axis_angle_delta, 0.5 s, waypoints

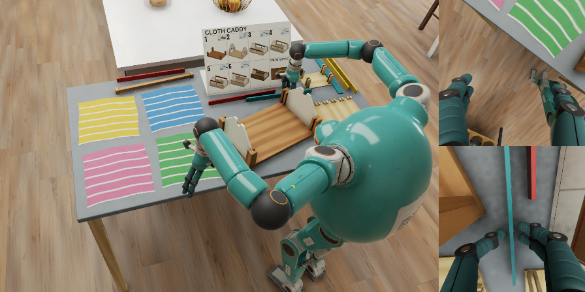R 523 -201 882, -2 -1 -100, 92 -40 -1, 20, tips 0 -19 146, 12 18 146, -12 18 147. L 261 497 1073, 1 2 -100, 19 -98 -2, 126, tips 0 75 145, 12 -74 147, -12 -74 147. Base. Camera -293 929 2090, 48 -42 -77, -62 -79 5

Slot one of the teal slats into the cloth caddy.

right gripper: 0.6; thumb: 0.0 0.8 0.0; index: 0.0 -0.6 0.0; middle: 0.0 -0.8 0.0
left position: 0.0 0.0 0.0; thumb: 0.0 0.0 0.0
base: 0.0 0.0 0.0
